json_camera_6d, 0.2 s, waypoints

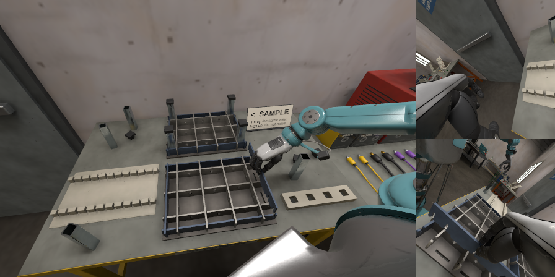R 181 107 592, -7 73 69, -99 4 -14, 0, tips 16 39 124, 21 53 125, 4 54 125. L -486 193 349, 0 72 70, 88 33 -35, 38, tips 15 -11 113, 15 -83 114, 6 -44 74. Base. Head -31 44. Camera 607, 0 -72 -70
{"right": {"position": [0.181, 0.107, 0.592], "rotation": [0.133, 0.687, -0.714, -0.989, 0.042, -0.144], "gripper": 0.000, "thumb": [0.016, 0.039, 0.124], "index": [0.021, 0.053, 0.125], "middle": [0.004, 0.054, 0.125]}, "left": {"position": [-0.486, 0.193, 0.349], "rotation": [0.484, -0.611, 0.627, 0.875, 0.334, -0.350], "gripper": 0.038, "thumb": [0.015, -0.011, 0.113], "index": [0.015, -0.083, 0.114], "middle": [0.006, -0.044, 0.074]}, "base": [0.000, 0.000, 0.000], "head": [-0.537, 0.769]}

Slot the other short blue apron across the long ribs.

{"right": {"position": [0.193, 0.112, 0.598], "rotation": [0.137, 0.690, -0.711, -0.989, 0.054, -0.139], "gripper": 0.000, "thumb": [0.019, 0.059, 0.116], "index": [0.020, 0.041, 0.119], "middle": [0.004, 0.048, 0.122]}, "left": {"position": [-0.487, 0.193, 0.348], "rotation": [0.484, -0.610, 0.627, 0.875, 0.334, -0.350], "gripper": 0.037, "thumb": [0.015, -0.011, 0.113], "index": [0.015, -0.083, 0.114], "middle": [0.006, -0.044, 0.074]}, "base": [0.000, 0.000, 0.000], "head": [-0.535, 0.769]}
